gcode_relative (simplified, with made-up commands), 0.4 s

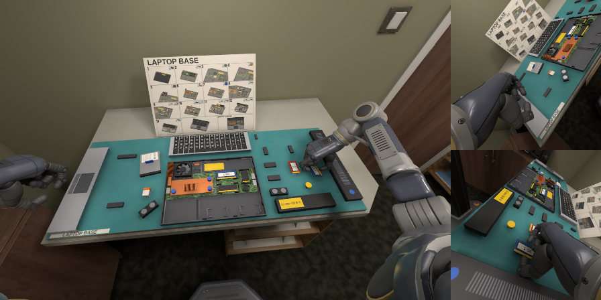R 467 -353 865, -17 0 -99, 5 100 -1, 19, tips 17 23 106, 17 71 107, 7 43 74, -10 40 66, -21 39 60. L 348 356 1042, 0 0 -100, -90 43 0, 7, tips 18 -31 106, 18 -63 108, 6 -44 74, -10 -40 66, -21 -39 60. Base. Camera 110 -7 1430, 65 -6 -76, -9 -100 0

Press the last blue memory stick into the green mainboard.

T1 G91 G1 X0.0 Y0.6 Z-0.3 A0.0 B0.0 C0.0 S12.1
T1 M100 (thumb) 1.1 5.1 0.0
T1 M100 (index) 1.4 -5.1 0.0
T2 G91 G1 X0.0 Y0.0 Z0.0 A0.0 B0.0 C0.0 S7.7
